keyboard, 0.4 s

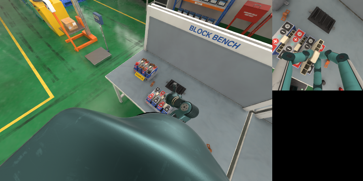R 269 613 275, 33 84 44, 78 2 -63, 11, tips 0 -20 151, 9 5 148, -9 5 148. Base. Camera 822, 0 87 49, 100 0 0

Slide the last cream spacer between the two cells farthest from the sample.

> f46 s1 x11 thumb 0 1 -1 index -1 -1 -1 middle 0 -1 -1
